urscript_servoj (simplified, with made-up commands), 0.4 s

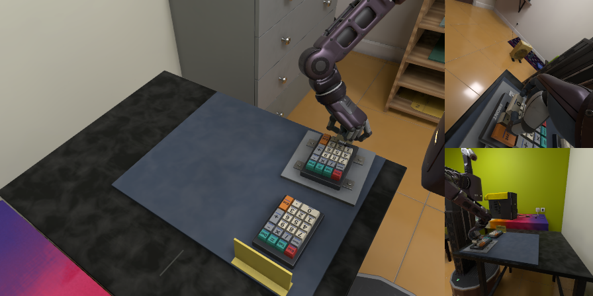R joints 71 58 -119 104 97 -73 -135, 266 -267 77, 0 0 -100, -100 3 0, 20, tips 13 16 91, 14 61 91, 5 37 58, -8 35 51, -18 34 46. Torso joints 655. Base. Camera 152 353 665, 43 -54 -72, -82 -56 -6
servoj([1.2400, 1.0056, -2.0845, 1.8229, 1.6870, -1.2764, -2.3637])
rq_move(191)
set_thumb([0.013, 0.016, 0.091])
set_index([0.014, 0.061, 0.091])
set_middle([0.005, 0.037, 0.058])
set_ring([-0.008, 0.035, 0.051])
set_little([-0.018, 0.034, 0.046])
set_torso([0.655])
set_base([0.000, 0.000, 0.0000])

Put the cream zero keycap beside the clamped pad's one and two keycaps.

servoj([1.2278, 0.9901, -2.1010, 1.8420, 1.6447, -1.2848, -2.3856])
rq_move(199)
set_thumb([0.013, 0.018, 0.090])
set_index([0.014, 0.059, 0.091])
set_little([-0.017, 0.034, 0.047])
